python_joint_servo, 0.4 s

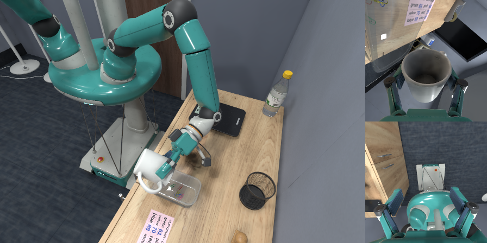R joints -43 44 52 -15 98 42, 461 71 366, 0 0 -100, 0 -100 0, 96. L joints 67 35 97 77 68 156, 442 539 123, 88 -36 -31, 45 44 78, 78. Torso joints 542. Camera 670 692 635, -63 -24 -74, -38 92 3
right.servo_j([-0.743, 0.761, 0.906, -0.257, 1.713, 0.738])
right.gripper.move(0.096)
left.servo_j([1.173, 0.617, 1.701, 1.338, 1.184, 2.725])
left.gripper.move(0.078)
torso.move(0.542)

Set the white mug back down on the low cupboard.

right.servo_j([-0.743, 0.760, 0.908, -0.257, 1.712, 0.738])
left.servo_j([1.195, 0.628, 1.650, 1.254, 1.253, 2.483])
left.gripper.move(0.068)
